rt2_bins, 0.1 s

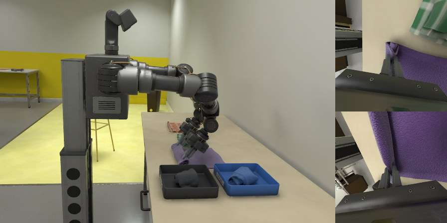R 420 -72 864, -55 0 -83, 83 -1 -55, 7. L 422 128 865, -55 1 -83, 83 -1 -55, 7. Base. Camera 159 -1328 1385, 12 97 -22, 99 -12 5

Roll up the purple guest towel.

0 132 128 123 128 140 128 246 132 128 124 128 139 128 245 128 128 128
